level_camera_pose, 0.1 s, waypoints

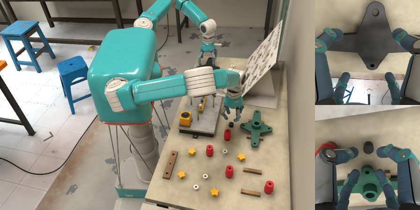R 227 913 920, -1 100 0, 94 1 34, 41, tips 0 -27 123, 27 0 123, 0 27 123, -27 0 123. L 184 927 1418, -1 100 0, 51 1 -86, 95, tips 0 54 123, 54 0 123, 0 -54 123, -54 0 123. Base. Camera 983, -8 66 75, 99 13 0
R557728480499600500594501534041t500500500i500500500m500500500r500500500 L546732605499600500551501414095t500500500i500500500m500500500r500500500 B500500500

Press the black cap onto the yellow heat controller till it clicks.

R557730480499600500590501543041r500500501
